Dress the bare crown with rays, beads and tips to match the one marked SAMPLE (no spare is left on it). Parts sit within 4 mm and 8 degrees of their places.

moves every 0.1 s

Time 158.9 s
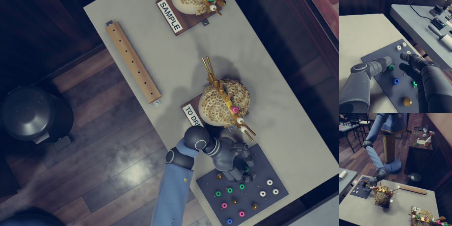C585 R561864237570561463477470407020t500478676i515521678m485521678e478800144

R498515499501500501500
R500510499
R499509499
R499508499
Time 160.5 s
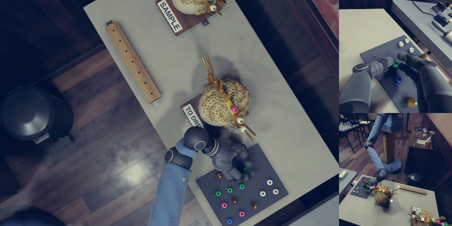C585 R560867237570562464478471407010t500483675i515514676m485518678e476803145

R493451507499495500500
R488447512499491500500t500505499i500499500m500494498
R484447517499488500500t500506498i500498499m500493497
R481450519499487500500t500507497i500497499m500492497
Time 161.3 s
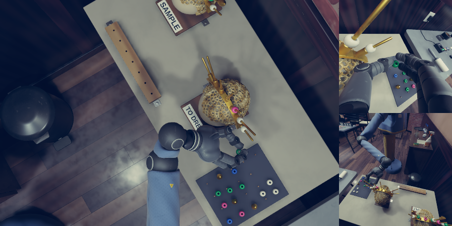C585 R546827253578561488510468406006t500485676i515509675m485518678e490784137

R477455524499486500500t500509497m500488496
R476456525499485500500
R476456526499485500500
R475458526499486500500t500506497i500501500m500490497
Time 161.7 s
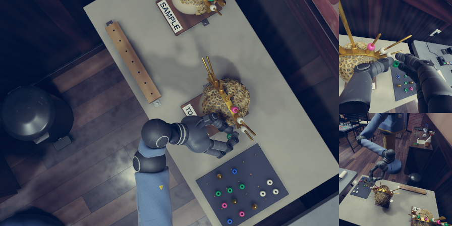C585 R537810265579561504530467411006t500485676i515508675m485518678e491784137

R475457526499486500500t500504499i500503501m500492498
R475458526499486500500
R475457526500486500500m500491497
R476459525500486500500t500505498m500492497
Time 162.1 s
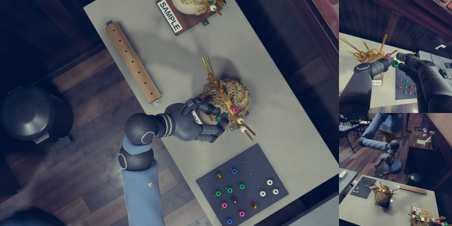C585 R527792276577561518547466419008t500484677i515511676m485518678e488787142

R478462522500487500500t500504498i500501500m500494498
R481469518500490500500
R486477513500492499500t500503498i500501500
R492485508500495499500t500503499i500502501
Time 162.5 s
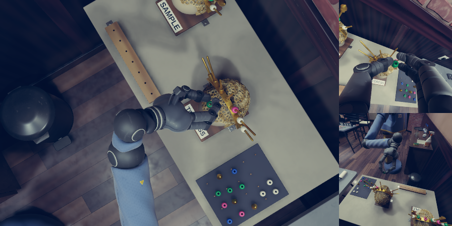C585 R520782284574561528558465426009t500483676i515511676m485518678e483792149

R496492503
hold
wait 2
Rt500503499
hold
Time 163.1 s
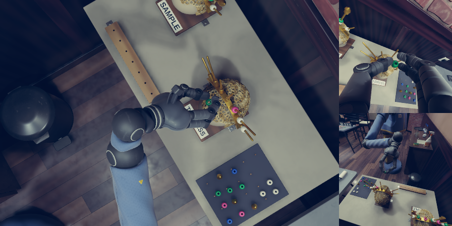C585 R520781284574561529558465427010t500483677i515513677m485517678e483792150

Rm500495499
hold
hold
R510499503i500501500
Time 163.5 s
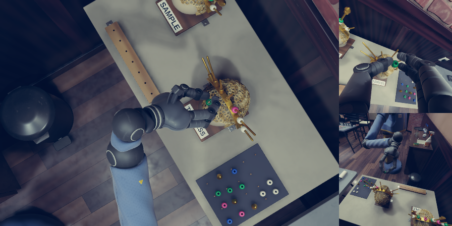C585 R520781284574561529558465427010t500483677i515513677m485517679e483792150

R521500508
R529501511t500502499
R530500512500500500500t500503499m500495498
R526500510t500504499i500499500
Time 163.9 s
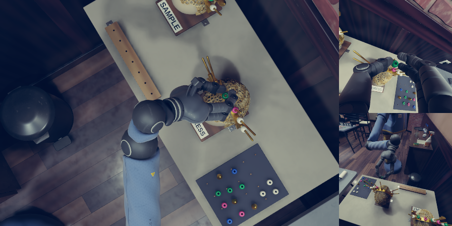C585 R533782289573562529558465427010t500482677i515514677m485517679e477797156

R518499507t500505498m500494498
R510500503t500507497i500498499m500493497
R505501500i500498499
R501503499t500504499i500499500m500495498
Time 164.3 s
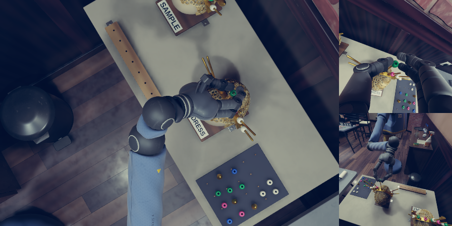C585 R537783291573562529558465427008t500483676i515512676m485517678e475799158

R499503499t500502500i500501501
R498504499t500503499
R499504499i500501500
R499504499
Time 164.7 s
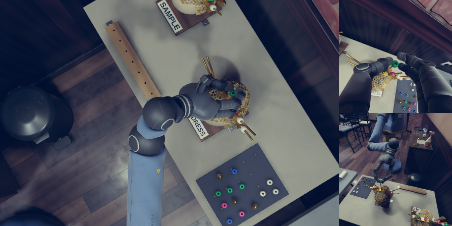C585 R537785291573562529558465427010t500483677i515513677m485517678e474800158

R499503499t500503499i500501500m500495499
hold
R499499498
hold
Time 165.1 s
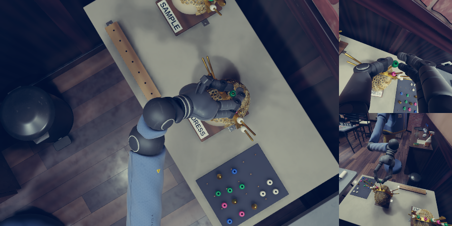C585 R537787291573562529558465427010t500483677i515513677m485517679e474801157

hold
hold
R498508499m500496498
R498519499t500502499
R499526499t500503499
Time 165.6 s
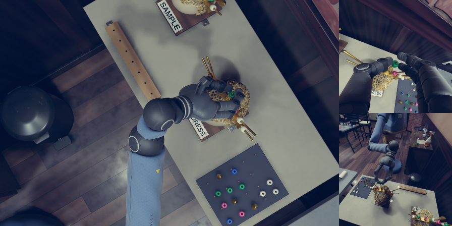C585 R537791291573562529558465427010t500483677i515513677m485517678e473803156

R499527499
R499528498
R498527498m500495499
R499521499
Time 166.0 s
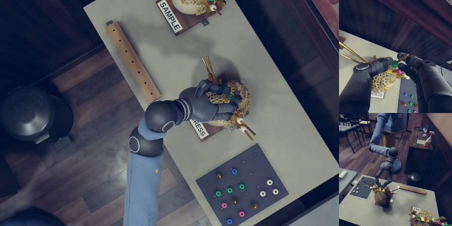C585 R537803291573562529558465427010t500482677i515513677m485517678e469808154

R498516499
R499508498
hold
hold
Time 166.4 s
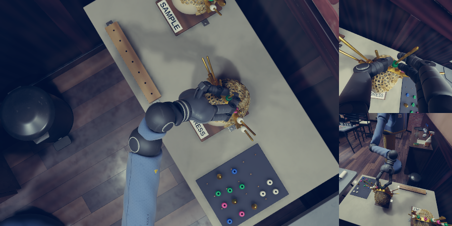C585 R537808291573561529558465427010t500482677i515513677m485517678e467810153

hold
Rt500503499m500497499
Rt500501500m500499500
R499498499t500499500i500501500m500501500
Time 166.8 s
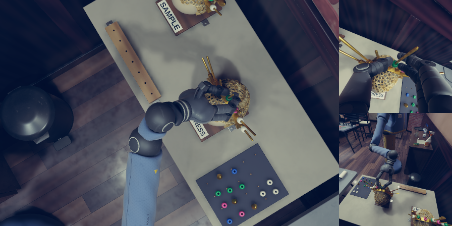C585 R537808291573561529558465427010t500482677i515513677m485517678e467810153

Rt500498500i500503500m500502500
Rt500496500i500504500m500503500
Rt500496500i500505500m500504500
Rt500496500i500506501m500504500
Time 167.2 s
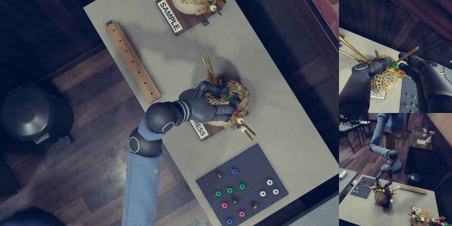C585 R537808291573561529558465427018t500478677i515517677m485520679e467810153

hold
Ri500504501
hold
hold
hold
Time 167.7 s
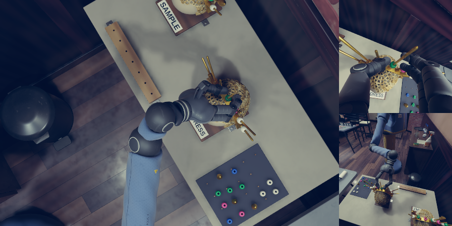C585 R537808291573561529558465427024t500476677i515522678m485523679e467810153

R492493488t500502500i500499500m500498500
R486488477
R483485468
R483488465
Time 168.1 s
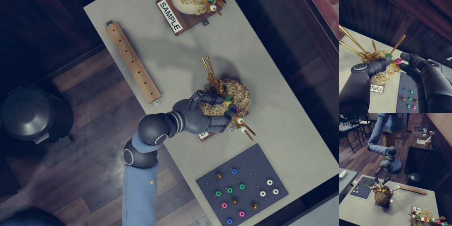C585 R533805283573561529558465427021t500478677i515521678m485521679e470809146

R490499460500499500500
R500511456500498501500
R508522454500497501500
R512526455500497500500e450547467
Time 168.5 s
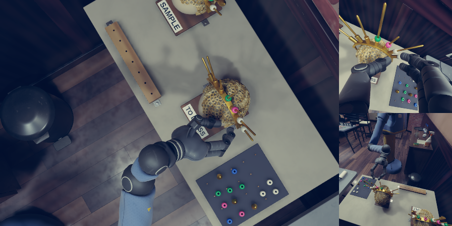C585 R532810265571562533562466429020t500478677i515521678m485521679e463819131

R514529454500497500500e447544466
R516529452501497500500e445540468
R516530452501497500500e441537476
R515529453502497500500e436535489
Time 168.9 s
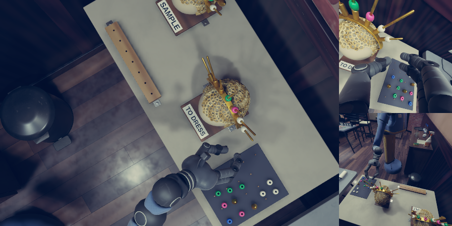C585 R539822246569562537566467432020t500478677i515521678m485521679e440836118

R515529453501497500500e434533500
R515530453501497500500e437528508
R515529454501496500500e445520512
R515529453501496500500e455514512
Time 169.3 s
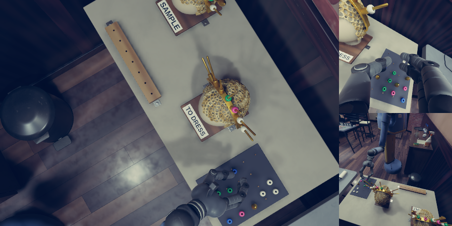C585 R546835226566562541570469435020t500478677i515521678m485521679e413848121

R515528454501497500500e466510511
R514529454501497500500e476507508
R515528454501497500500e485504503
R514529455501497500500e494501496
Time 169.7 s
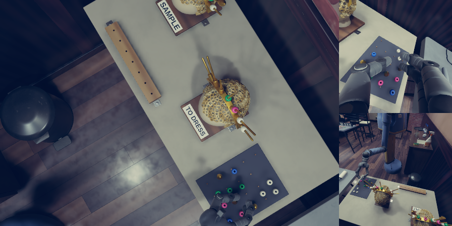C585 R552848208564561545573470438020t500478677i515521678m485521679e401851125

R512531461501497501500e498500490
R509534470e499500487
R505529483500499500500
R501521493
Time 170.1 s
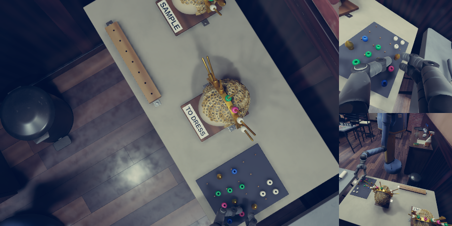C585 R555862198563562548575470440020t500478677i515521678m485521679e399851120

R500511498
R500503498500500500500
R499498499
hold
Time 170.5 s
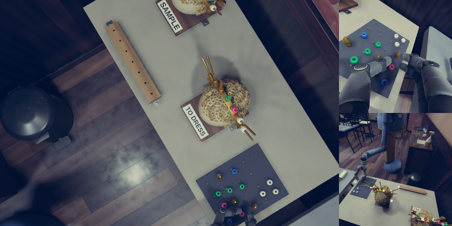C585 R555864198563562548575470440020t500478677i515521678m485521679e398851119

hold
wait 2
R500505499
R501512499
R501514499
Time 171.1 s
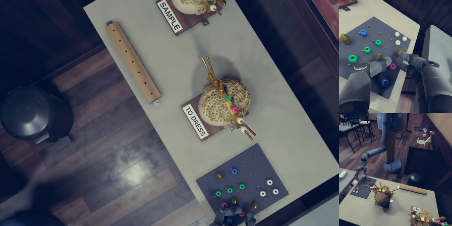C585 R556867198562562548575470440020t500478677i515521678m485521679e398851119

R500510499
R499509499
R499508499
R499504499
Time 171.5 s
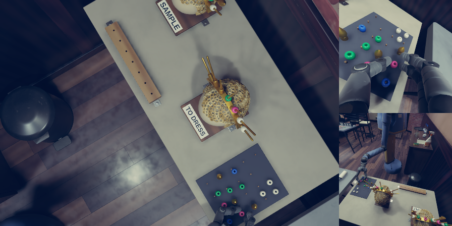C585 R556872198563562548575470440020t500478677i515521678m485521679e397852118

R499500500
hold
R499499500501500500500
Rt500499500
hold
